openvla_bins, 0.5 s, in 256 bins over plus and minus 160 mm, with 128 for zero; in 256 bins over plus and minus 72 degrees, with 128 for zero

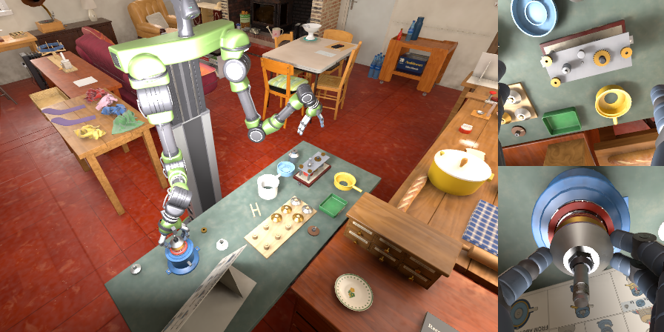R -308 318 1098, 3 75 66, 77 -44 46, 51, tips 0 -34 145, 12 34 146, -12 34 146. L 349 -211 1449, 3 75 66, 91 -29 29, 126, tips 0 75 145, 12 -74 147, -12 -74 147. Base. Camera 1875, -3 -75 -66

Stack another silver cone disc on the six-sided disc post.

128 134 133 128 128 128 111 128 123 128 128 133 128 128 133 129 128 128 128 128 128 128 255 128 128 128 128 128 128 128 128 128 128 128 128
